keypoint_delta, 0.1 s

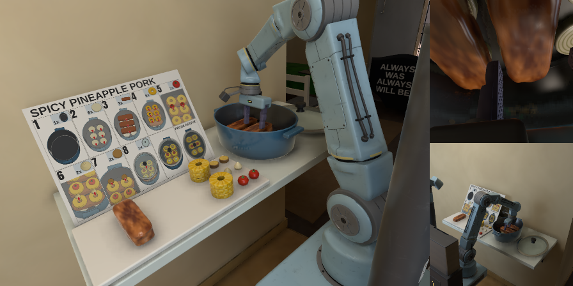R 69 354 828, -13 98 -12, 63 -1 -78, 58. Camera 432, -5 46 89, 99 11 0

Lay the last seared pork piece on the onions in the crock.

R478469474497500491509500502
